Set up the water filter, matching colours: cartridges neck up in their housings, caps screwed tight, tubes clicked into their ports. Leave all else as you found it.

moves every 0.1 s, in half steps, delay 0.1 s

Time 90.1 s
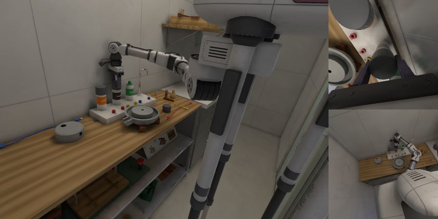C525 R432590512500600501447499585058e520542494

R500500500500618500490e498494500
R500500500500618500490
R500500500500618500500
R500500500500618500500e498500500
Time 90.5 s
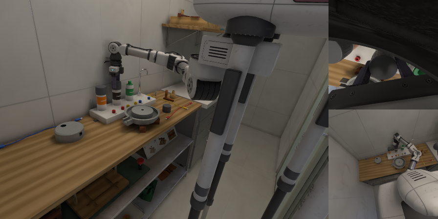C525 R432590512500600501516499599058e520541494

R500500500500620500500
R500500500500620500500e498496500
R500500500500614500500
R500500500500588500500
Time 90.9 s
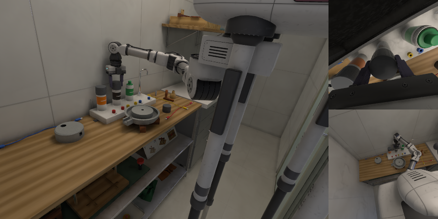C525 R432590512500600501583500555058e520542494

R500500498500560500500
R500500498500542500500e500496500
R500500498500538500500
R500500500500538500500
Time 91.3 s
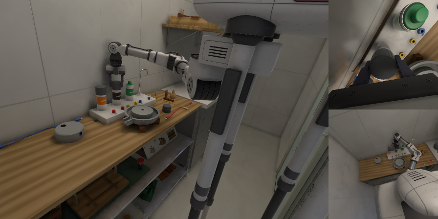C525 R432590512500600501599500513058e520542494

R500500500500544500500
R500500498500570500500e500498500
R500500498500590500500
R500500498500568500500
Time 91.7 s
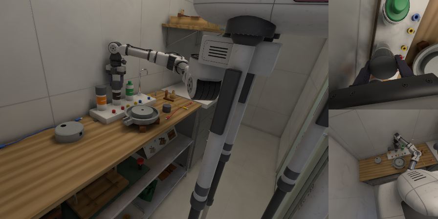C525 R432590512500600501595500468058e520542494

R498500498500530500500
hold
hold
R500500500500500500511
R500500500500494500500
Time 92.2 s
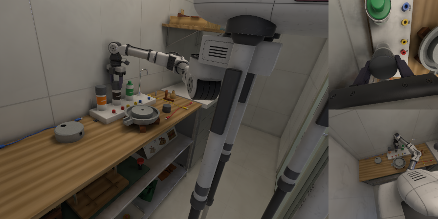C525 R432590512500600501589500455058e520542494

R498500498500456500500e500494500
R498500498500412500500
R500500500500386500500
R502502502500380500500e502500500
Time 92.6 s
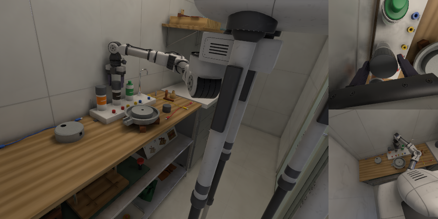C525 R432590512500600501600500503069e520542494

R500500502500380500500
R500498500500380500500
R500498498500380500500e502494500
R500502500500380500500
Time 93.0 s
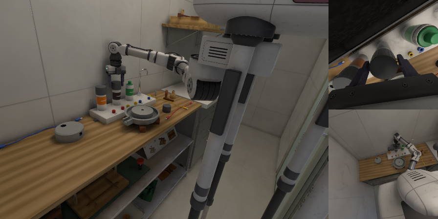C525 R432590512500600501572500569069e520542494

R500500502500382500500
R500500500500382500500e500502500
R500500500500380500500
R500500500500380500500e498496500
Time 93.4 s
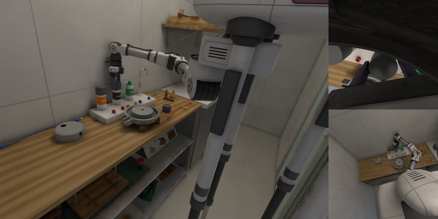C525 R432590512500600500498500600069e521542494

R500500500500380500500
R500500500502388500460
R500500500502428500460
R500500500500480500460e500494500
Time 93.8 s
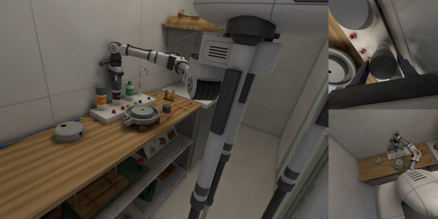C525 R432590512499600501425499566069e520543494

R500500500500544500500
R500500500500590500460
R500500500500614500490e498498500
R500500500500618500490
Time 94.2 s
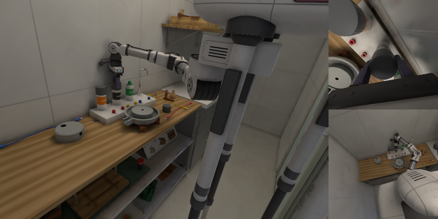C525 R432590512500600501465499594058e520542494

R500500500500618500490e498496500
R500500500500618500500
R500500500500618500500e500498500
R500500500500618500500
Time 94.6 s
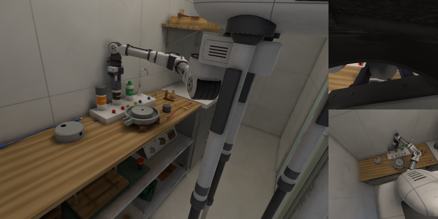C525 R432590512500600501545499589058e520542494

R500500500500618500500e502498498
R500500500500618500500
R500500500500618500500e500498500
R500500498500618500500
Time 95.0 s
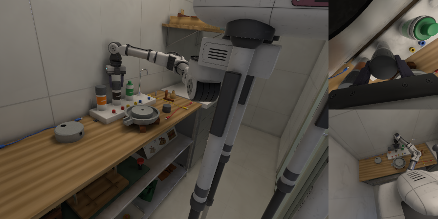C525 R432590512500600501593500538058e520542493

R500500498500620500500e502496500
R500500498500612500511
R500500498500574500500
R500500498500526500500
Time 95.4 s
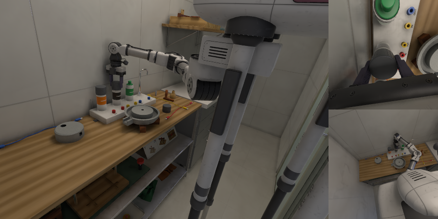C525 R432590512500600500591500458060e520542494

R500500500500462500500
R500500500500412500500e500496500
R500500500500386500500
R500498500500382500500e498496500
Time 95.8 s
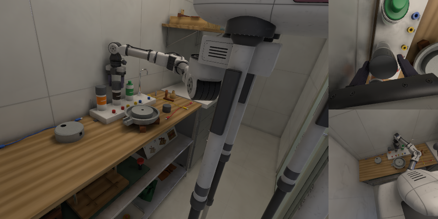C525 R432590512500600501600500503069e520542494

R500500500500380500500
R500500502500380500500e498498500
R500502500500380500500
R500500500500380500500e500496500
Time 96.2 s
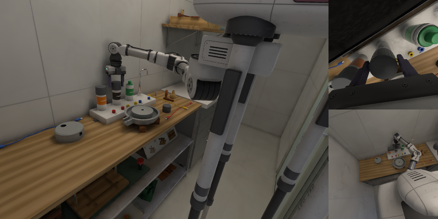C525 R432590512500600501565500576069e520542494

R500500500500380500500
R500498502500380500500
R500500500500380500500e500500500
R500500500500380500500
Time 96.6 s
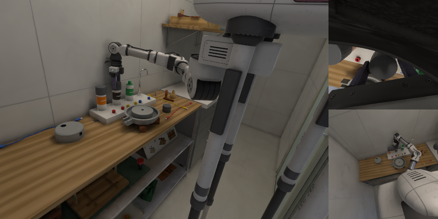C525 R432590512500600500487500599069e520542494

R500500500500382500500e498494500
R500502500500390500460
R500500500502428500460
R500500500500480500460
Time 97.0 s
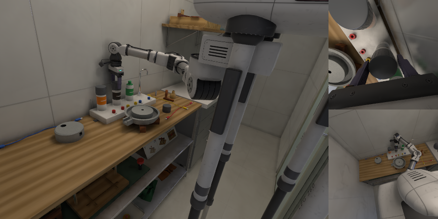C525 R432591512500600500428500569069e520542494

R500498500500542500500e498496500
R500500500500590500460
R500500500500614500490e498498500
R500500500500618500490
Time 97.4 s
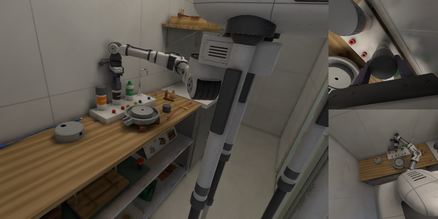C525 R432591512500600501456499590058e520542494

R500500500500618500490e498496500
R500500500500618500500
R500500500500618500500e498498500
R500500500500618500500
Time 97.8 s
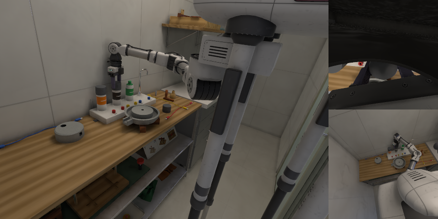C525 R432591512500600501545499589058e520542494

R500500500500620500500e498498500
R500500500500620500500
R500500500500618500500e500500500
R500500500500618500500
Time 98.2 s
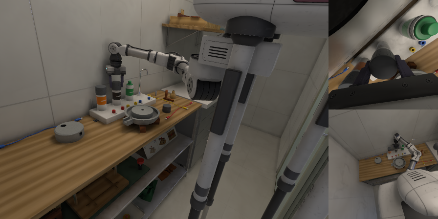C525 R432591512500600500596500527058e520542494

R500500500500618500500e500496500
R500500500500610500500
R500500500500572500500
R500500500500532500500
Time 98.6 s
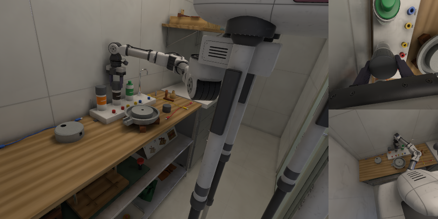C525 R432591512500600500591500458058e520542494

hold
hold
R500500500500500500511
R500500500500494500500
R500500500500456500500e500494500
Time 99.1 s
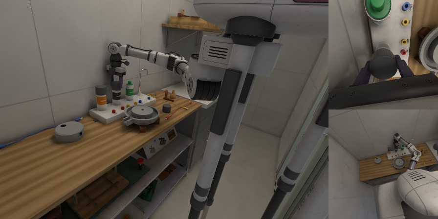C525 R432591512500600500590500456058e520543494

R500500500500412500500
R500500500500386500500
R500500500500382500500e500500500
R498500500500382500500
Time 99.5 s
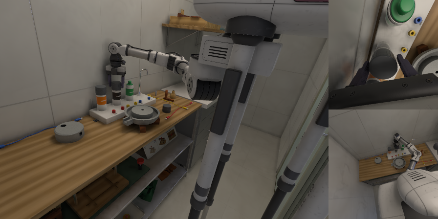C525 R432591512500600500600500503069e520543494

R500500500500380500500e498494500
R500502498500380500500
R500500500500380500500
R500500500500380500500e498498500
